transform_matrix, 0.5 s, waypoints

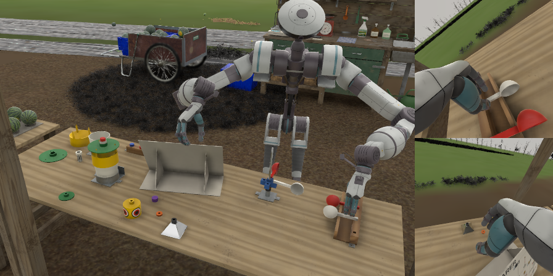R 746 -421 341, 26 26 -93, 70 -71 -1, 50, tips 21 23 153, 30 93 154, 6 93 154. L 759 291 96, -1 -1 -100, -98 20 1, 24, tips 21 -36 153, 30 -80 155, 5 -81 154. Base. Camera 2161 -46 1085, -87 -19 -45, -22 98 1
right matrix: 0.665 0.700 0.261 0.746 0.648 -0.714 0.265 -0.421 0.371 -0.008 -0.928 0.341; gripper: 0.050; thumb: 0.021 0.023 0.153; index: 0.030 0.093 0.154; middle: 0.006 0.093 0.154
left matrix: -0.201 -0.980 -0.013 0.759 -0.980 0.201 -0.014 0.291 0.016 0.010 -1.000 0.096; gripper: 0.024; thumb: 0.021 -0.036 0.153; index: 0.030 -0.080 0.155; middle: 0.005 -0.081 0.154
base: 0.000 0.000 0.000

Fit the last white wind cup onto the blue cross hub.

right matrix: 0.665 0.700 0.261 0.746 0.648 -0.714 0.265 -0.421 0.372 -0.007 -0.928 0.341; middle: 0.006 0.094 0.154
left matrix: -0.203 -0.979 -0.004 0.757 -0.979 0.203 -0.002 0.288 0.003 0.003 -1.000 0.061; thumb: 0.021 -0.035 0.153
